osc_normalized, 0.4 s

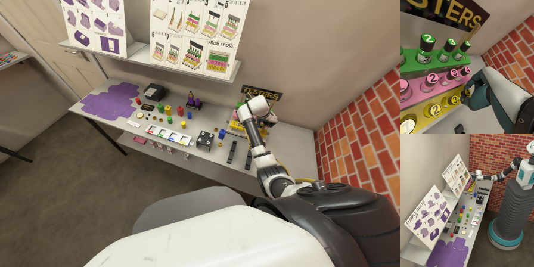R 435 -474 112, -2 0 -100, 6 -100 0, 7, tips 15 31 124, 16 60 125, 7 45 63, -10 43 56, -22 42 50. Base. Head -14 55. Camera 62 -22 711, 55 -14 -82, -24 -97 0

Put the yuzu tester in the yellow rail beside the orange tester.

[0.000, 0.000, 0.000, 0.000, 0.000, 0.000, 0.88, -0.006, -0.054, 0.016, -0.004, 0.058, 0.018, 0.000, 0.000, 0.000, 0.000, 0.000, 0.000, 0.000, 0.000, 0.000, 0.000, 0.000, 0.000, 0.000, 0.000]
